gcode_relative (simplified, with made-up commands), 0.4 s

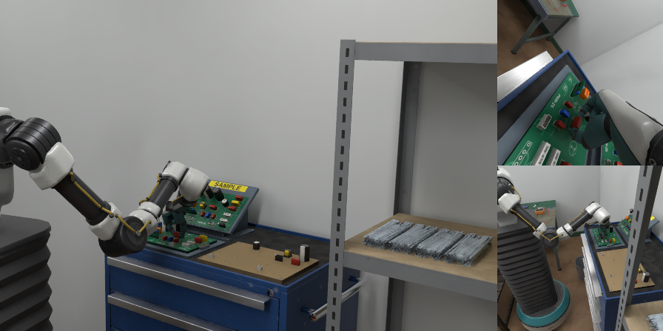R 560 -285 26, 34 -6 -94, 26 96 4, 11, tips 16 29 124, 16 66 125, 6 44 64, -10 42 57, -22 42 52. Base. Camera -1160 -1129 590, 93 33 -18, 34 -94 3

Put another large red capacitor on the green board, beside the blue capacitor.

G91 G1 X0.7 Y0.1 Z0.4 A0.3 B-0.2 C0.2 S0.0
